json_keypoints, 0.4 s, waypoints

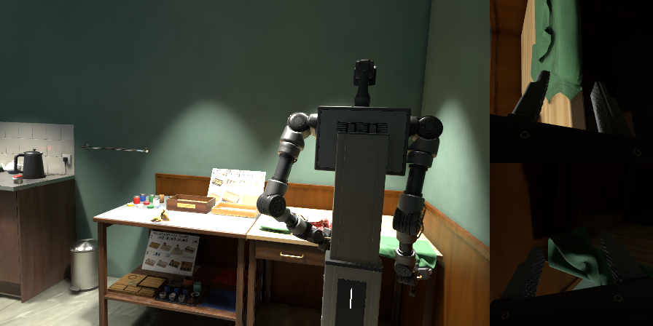R 282 -347 734, 87 -46 -19, 40 87 -30, 66. L 275 52 825, 71 -60 -37, -28 24 -93, 49. Base. Camera -1485 81 1423, 96 26 -12, 27 -96 3
{"right": {"points": [178.2, -291.1, 757.2, 265.1, -383.7, 747.3, 299.0, -309.3, 721.2]}, "left": {"points": [189.8, 124.2, 869.6, 264.9, 60.4, 792.8, 284.6, 43.8, 857.1]}, "base": [0.0, 0.0, 0.000]}

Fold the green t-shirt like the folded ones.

{"right": {"points": [217.3, -302.7, 747.7, 303.0, -396.7, 739.0, 337.6, -323.3, 710.9]}, "left": {"points": [189.4, 124.2, 869.5, 264.6, 60.4, 792.8, 284.2, 43.8, 857.1]}, "base": [0.2, 0.0, 0.000]}
